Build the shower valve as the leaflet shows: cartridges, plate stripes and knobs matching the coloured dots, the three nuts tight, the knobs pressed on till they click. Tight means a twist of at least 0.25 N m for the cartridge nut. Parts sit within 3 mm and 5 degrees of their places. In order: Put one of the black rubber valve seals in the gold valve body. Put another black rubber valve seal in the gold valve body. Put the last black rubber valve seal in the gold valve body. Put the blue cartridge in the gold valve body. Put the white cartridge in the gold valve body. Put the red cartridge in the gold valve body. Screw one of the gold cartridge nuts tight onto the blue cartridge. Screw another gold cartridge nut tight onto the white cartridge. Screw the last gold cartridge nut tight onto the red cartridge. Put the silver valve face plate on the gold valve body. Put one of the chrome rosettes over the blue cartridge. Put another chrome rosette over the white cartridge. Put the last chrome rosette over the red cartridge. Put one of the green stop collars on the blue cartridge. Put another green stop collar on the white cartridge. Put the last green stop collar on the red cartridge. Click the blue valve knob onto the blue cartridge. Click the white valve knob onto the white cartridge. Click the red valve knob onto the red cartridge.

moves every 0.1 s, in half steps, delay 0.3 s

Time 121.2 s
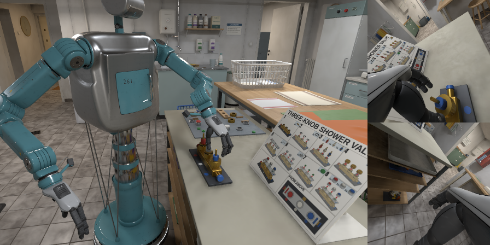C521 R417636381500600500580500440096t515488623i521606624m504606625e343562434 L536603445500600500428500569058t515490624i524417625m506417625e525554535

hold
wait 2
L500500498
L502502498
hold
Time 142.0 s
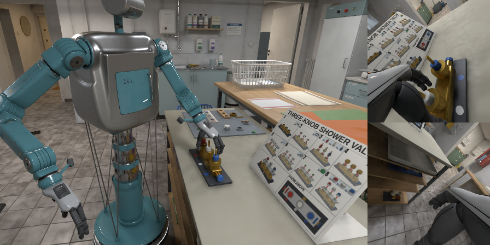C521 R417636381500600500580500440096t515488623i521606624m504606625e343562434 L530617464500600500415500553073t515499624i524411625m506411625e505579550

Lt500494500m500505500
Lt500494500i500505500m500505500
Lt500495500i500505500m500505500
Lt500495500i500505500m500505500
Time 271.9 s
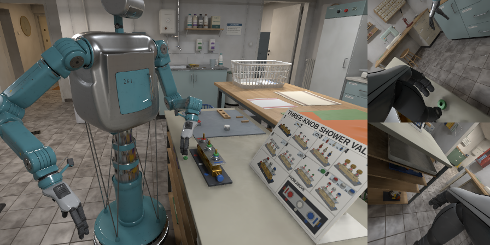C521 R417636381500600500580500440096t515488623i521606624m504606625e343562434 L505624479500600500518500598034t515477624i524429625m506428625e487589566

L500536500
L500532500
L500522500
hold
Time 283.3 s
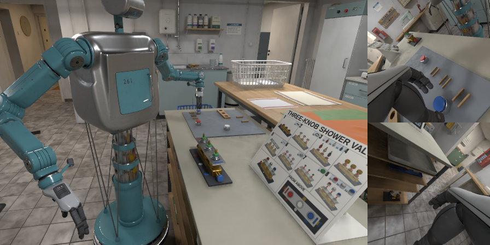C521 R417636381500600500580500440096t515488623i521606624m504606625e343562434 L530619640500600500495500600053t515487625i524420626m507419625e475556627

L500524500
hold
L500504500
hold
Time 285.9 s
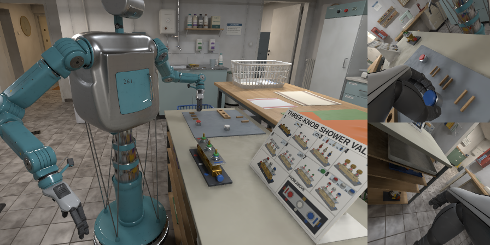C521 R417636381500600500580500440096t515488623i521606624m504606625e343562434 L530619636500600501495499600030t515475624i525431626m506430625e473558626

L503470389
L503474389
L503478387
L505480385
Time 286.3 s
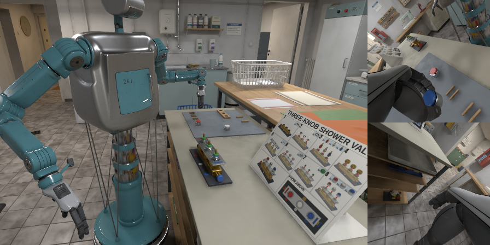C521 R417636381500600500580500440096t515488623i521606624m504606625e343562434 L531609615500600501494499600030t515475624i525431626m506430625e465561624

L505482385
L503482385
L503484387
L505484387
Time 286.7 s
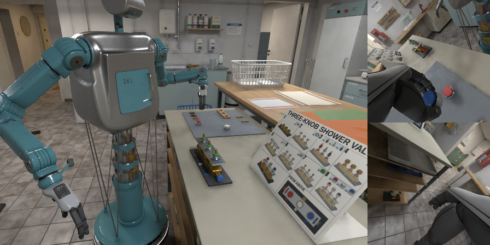C521 R417636381500600500580500440096t515488623i521606624m504606625e343562434 L532604591500600501494499600030t515475624i525431626m506430625e465565621

L505486385
L505488385
L505488387e560522462
L505488385e564524453
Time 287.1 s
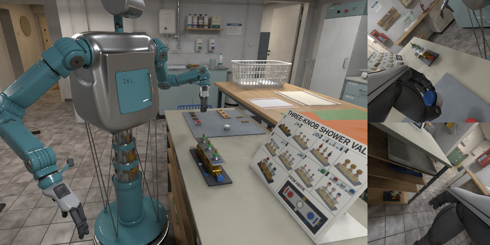C521 R417636381500600500580500440096t515488623i521606624m504606625e343562434 L532601568500600501494499600030t515475624i525431626m506430625e471569618

L505488385498500500500e567522447
L505490385e566520439
L505492385e562522427
L505492385e557522416
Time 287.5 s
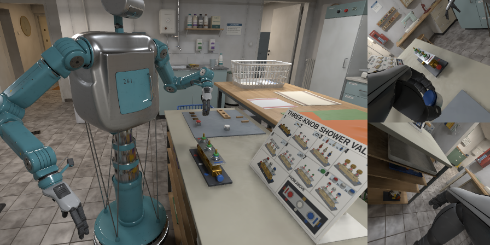C521 R417636381500600500580500440096t515488623i521606624m504606625e343562434 L533598543500600501494499600030t515475624i525431626m506430625e484573610

L505492385e552520409
L505492385e545516402
L503494385e536510398
L505494385t501482496i498511497m501509497
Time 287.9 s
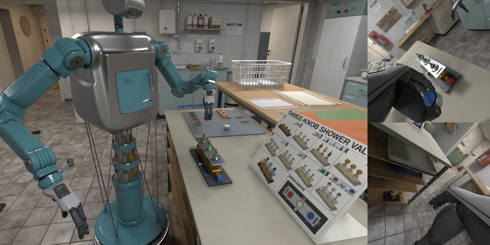C521 R417636381500600500580500440096t515488623i521606624m504606625e343562434 L534596522500600501494499600030t515475624i525431626m506430625e498577595

L505494385
L505496385
L503496385
L503496385
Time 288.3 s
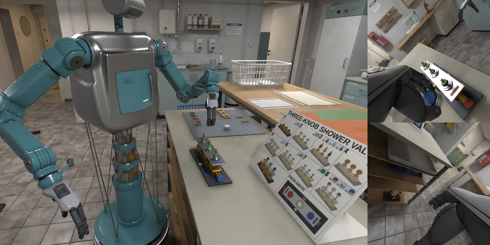C521 R417636381500600500580500440096t515488623i521606624m504606625e343562434 L534594495499600500494500600030t515475624i525431626m506430625e506579574

L502498384e515472408
L503500385e527456419
L505500395e534448434
L506502411e528450444
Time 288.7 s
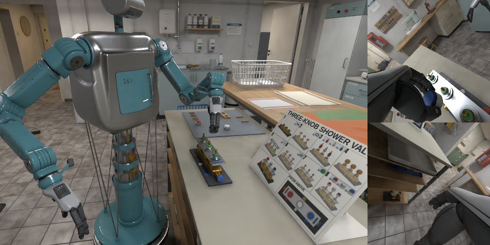C521 R417636381500600500580500440096t515488623i521606624m504606625e343562434 L535593471499600500494500600030t514476625i524432625m507430625e510576553

L505508440e513468459
L503514465e499486476
L501522485
L501526496
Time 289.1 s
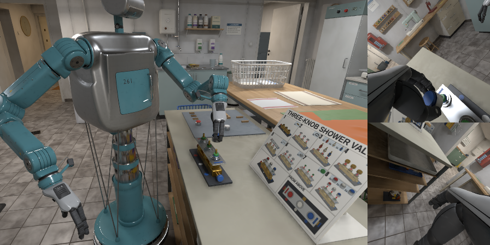C521 R417636381500600500580500440096t515488623i521606624m504606625e343562434 L536593449500600501494499600030t514476625i524432625m507430625e516566538

L502518500
hold
hold
Lt503481495m499509497
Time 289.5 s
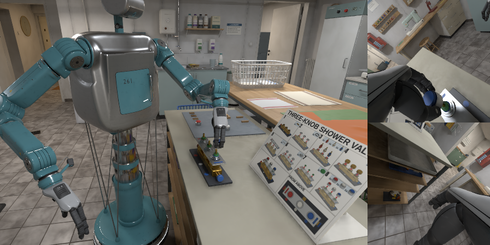C521 R417636381500600500580500440096t515488623i521606624m504606625e343562434 L536597444500600500494500600030t514476625i524432625m507430625e515565535

L500502502
L496502503
L494502503
L494506503
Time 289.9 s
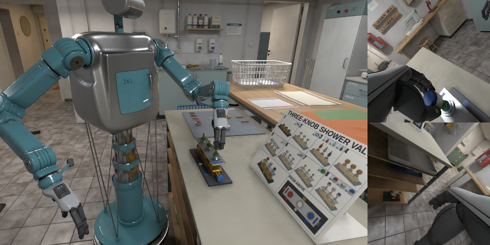C521 R417636381500600500580500440096t515488623i521606624m504606625e343562434 L536598444500600500494500600030t515476625i524432625m507430625e515565535

L498510500
L500512500
L500512500
L500512500
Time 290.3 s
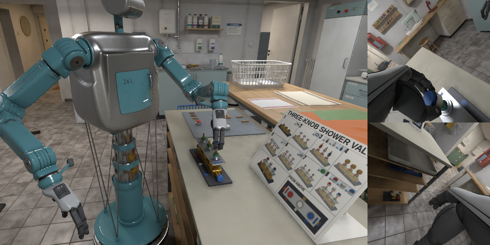C521 R417636381500600500580500440096t515488623i521606624m504606625e343562434 L535599445500600500494500600030t515476625i524432625m506430625e515566535

L500512500
L500512500
L500510500
L500510500
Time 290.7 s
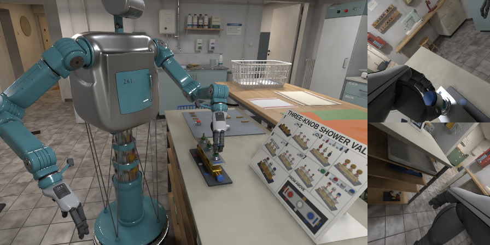C521 R417636381500600500580500440096t515488623i521606624m504606625e343562434 L535601445500600500494500600030t515476625i524432625m506430625e514567536

L500512500
hold
hold
Lt502479494i498511497m500510497
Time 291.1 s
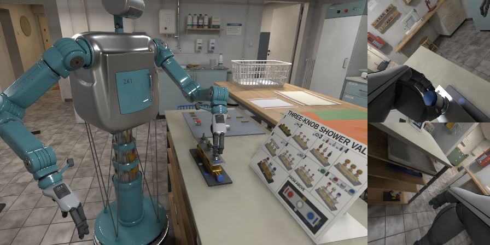C521 R417636381500600500580500440096t515488623i521606624m504606625e343562434 L535604445500600500494500600030t515476625i524432625m506430625e514567536

Lt504467488i497517495m500515495
Lt505461484i497520493m499518493
L500510500t505460483i497521493m499519492
L500514500
L500518502
L500524502
L500528502
L500532502
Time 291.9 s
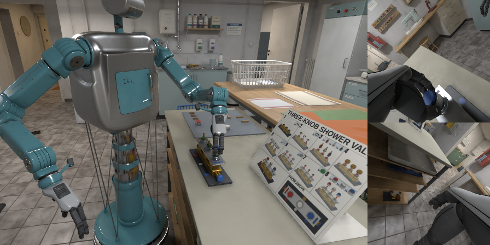C521 R417636381500600500580500440096t515488623i521606624m504606625e343562434 L535604445500600499494501600028t515475624i524432625m506431625e514568536

L500536502
L504502497500500500500
L502502500502500500500
hold
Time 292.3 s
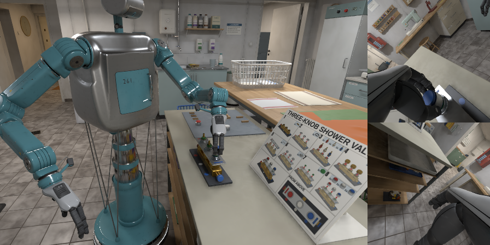C521 R417636381500600500580500440096t515488623i521606624m504606625e343562434 L535605445500600499494501600028t515475624i524433625m506432624e513568536

hold
hold
hold
L500504502
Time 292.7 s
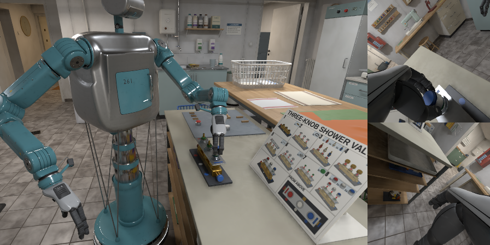C521 R417636381500600500580500440096t515488623i521606624m504606625e343562434 L535604444500600499495501600028t515476625i524433625m506432624e514568536

L500500502502500502500
L500498502
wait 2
L500496502t502478494i498510497m500509497
Lt500501500i500501500m500501500
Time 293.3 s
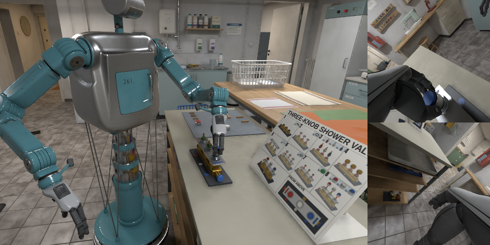C521 R417636381500600500580500440096t515488623i521606624m504606625e343562434 L535604444500600500495500600028t515476624i524433625m506432624e514568535

L500494502i500499500m500499500
L500492502t500501500i500499500
L500484500t500501500i500499500m500499500
L500474500t500503499i500499499m500499499
L500460500t500508500i499492500m500492500
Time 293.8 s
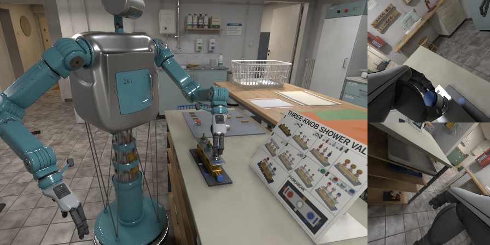C521 R417636381500600500580500440096t515488623i521606624m504606625e343562434 L535604445500600500495500600033t515478625i525430626m506429625e514567536

L500452502t500510500i499489500m500489500
L505464513t500507500i500492500m500493500e519488513
L508480531t500503500i500497500m500498500e520496531
L517492556
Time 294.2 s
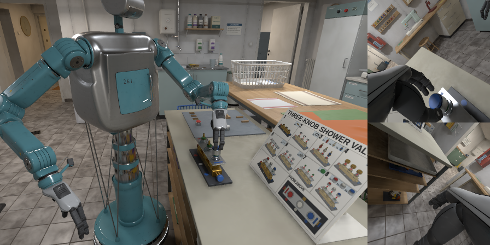C521 R417636381500600500580500440096t515488623i521606624m504606625e343562434 L535597445500600500495500600044t515483624i524425625m506424625e515566535

L521498579500500500500t500499500
L526502595t500499500
L530504602
L530506606
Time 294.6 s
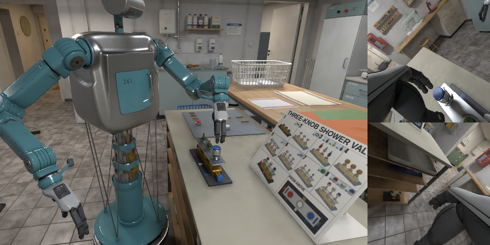C521 R417636381500600500580500440096t515488623i521606624m504606625e343562434 L538593453500600500494500600053t515488624i524420625m506419625e519565541

L530506606
L530506604
L530508604
L530510604
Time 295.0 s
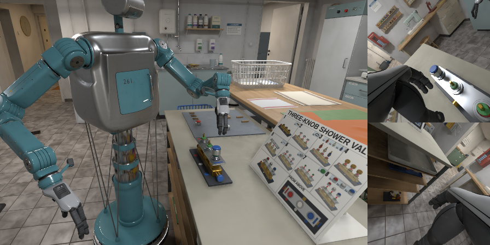C521 R417636381500600500580500440096t515488623i521606624m504606625e343562434 L544594475500600500494500600052t515487624i524420625m506419625e521568560

L530510604
L530512604
L530512604
L530514606
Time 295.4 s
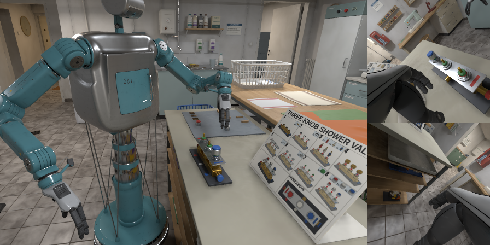C521 R417636381500600500580500440096t515488623i521606624m504606625e343562434 L550596497500600500494500600052t515487624i524420625m506419625e520566581

L530516606
L530518604e473472562
L530520602
L528524603
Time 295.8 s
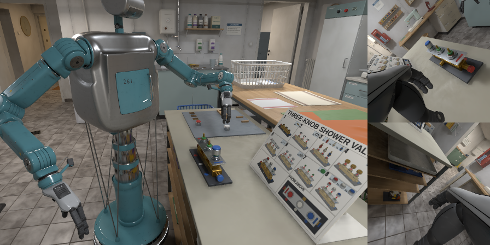C521 R417636381500600500580500440096t515488623i521606624m504606625e343562434 L556598520500600500494500600052t515487624i524420625m506419625e516561599

L528528603
L529532600
L528538596
L524548581
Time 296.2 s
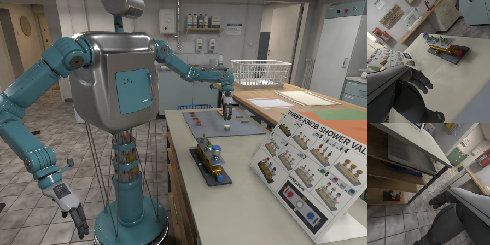C521 R417636381500600500580500440096t515488623i521606624m504606625e343562434 L562603542500600500495500600052t515487624i524420625m506419625e510555611

L515554560
L509546535
L502532512
L500516502
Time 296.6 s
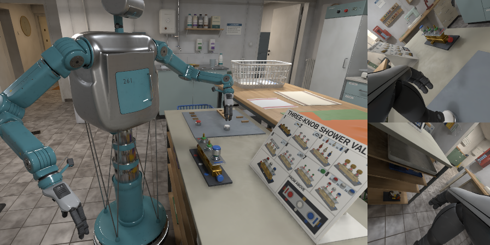C521 R417636381500600500580500440096t515488623i521606624m504606625e343562434 L567612561500600500495500600052t515487624i524420625m506419625e506553615

L500506500
hold
hold
L502506500
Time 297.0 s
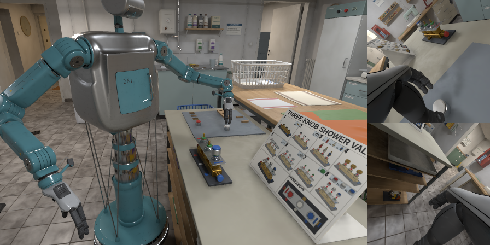C521 R417636381500600500580500440096t515488623i521606624m504606625e343562434 L568617564500600500495500600052t515487624i524420625m506419625e506556614

L504512499
L508522500
L511530502
L509538502
L502538502
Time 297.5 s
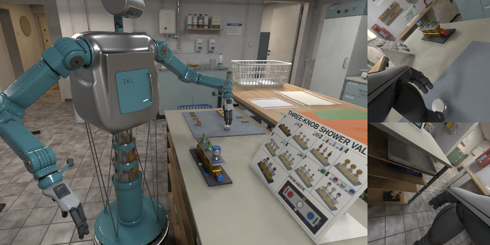C521 R417636381500600500580500440096t515488623i521606624m504606625e343562434 L568619564500600500494500600052t515487624i524420625m506419625e506557613

L500530500
L500518500
hold
L500502500
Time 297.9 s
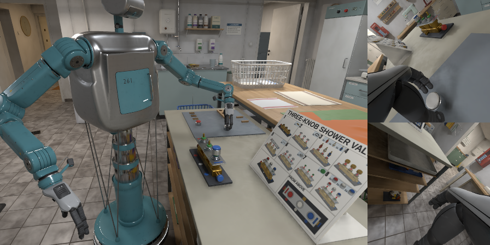C521 R417636381500600500580500440096t515488623i521606624m504606625e343562434 L570626564500600500495500600052t515487624i524420625m506419625e507560609

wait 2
Lt500495500i500505500m500505500
hold
Lt500495500i500505500m500505500
Lt500496500i500505500m500504500
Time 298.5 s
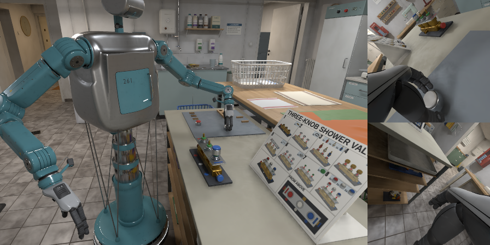C521 R417636381500600500580500440096t515488623i521606624m504606625e343562434 L570628564500600500495500600052t515487624i524420625m506420625e507561608

Lt500496500i500505500m500504500
Lt500496500i500505500m500504500
Lt500496500i500505500m500504500
Lt500495500i500505500m500504500
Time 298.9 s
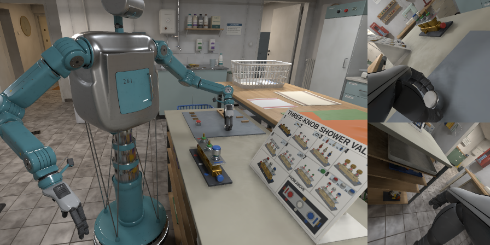C521 R417636381500600500580500440096t515488623i521606624m504606625e343562434 L570628564500600500495500600039t515481625i524427625m506426625e507561608

Lt500501500i500501500m500501500
Lt500493498i499503499m500502499
Lt501485496i499506498m500505498
Lt501480495i499509498m500508498
L500494500
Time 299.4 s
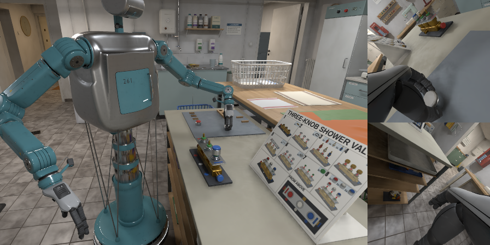C521 R417636381500600500580500440096t515488623i521606624m504606625e343562434 L570628564500600500494500600033t515479625i524431626m506430625e507561608

L500482500i499510498
L499460494t502483496m500509497
L492436481
L484426460
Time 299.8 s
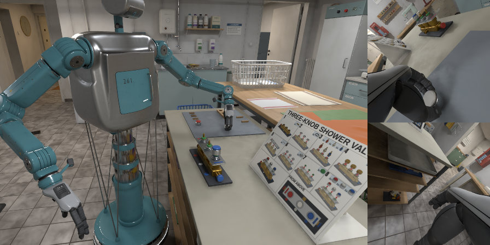C521 R417636381500600500580500440096t515488623i521606624m504606625e343562434 L570628564500600500495500600030t515476624i524431626m506430625e507561608

L474428436
L468438417
L464448407
L461456402
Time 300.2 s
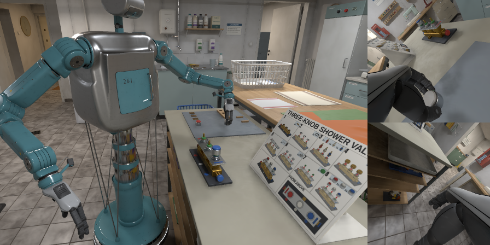C521 R418636381500600500580500440096t515488623i521606624m504606625e343562434 L569618561500600500494500600030t515476624i524432626m507430625e507557613

L459464400
L460470398
L460472396
L460476396
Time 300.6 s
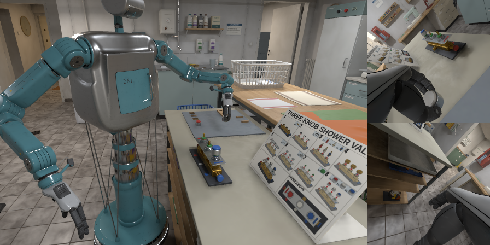C521 R417636381500600500580500440096t515488623i521606624m504606625e343562434 L561605541500600501494499600030t515476624i524432626m507430625e509555611

L458478396
L458480396
L458482394
L458486394
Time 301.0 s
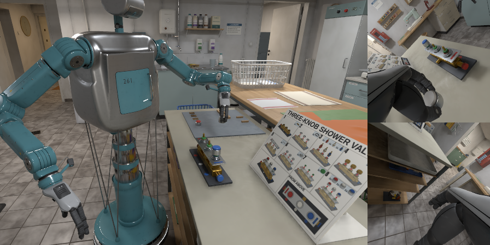C521 R417636381500600500580500440096t515488623i521606624m504606625e343562434 L552599519500600501494499600030t515476624i524432626m507430625e514560601

L460488396
L460490396t503482496
L458490394
L459492400
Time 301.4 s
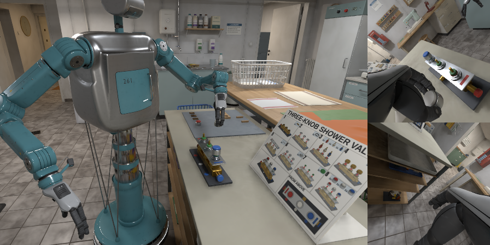C521 R417636381500600500580500440096t515488623i521606624m504606625e343562434 L543595496500600501494499600030t515476624i524432626m507431625e518566584

L465496411
L472502430
L481508455
L490516478
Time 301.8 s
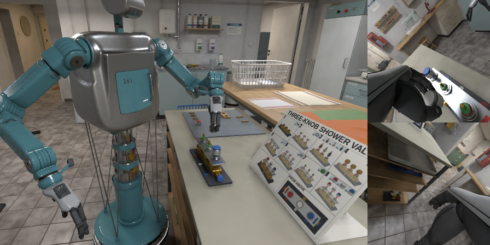C521 R417636381500600500580500440096t515488623i521606624m504606625e343562434 L535593474500600501494499600030t516476624i525432626m507431625e519569563

L497524494
L500522500
hold
hold
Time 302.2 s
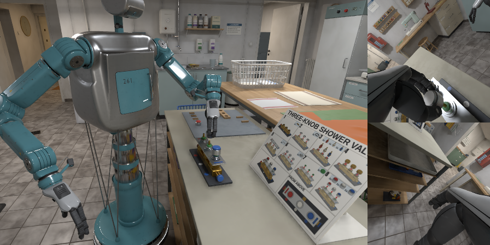C521 R417636381500600500580500440096t515488623i521606624m504606625e343562434 L531595464500600501494499600030t516476624i525432626m507431625e518570554

hold
L500500502
L498502502
L498504502
L500508500
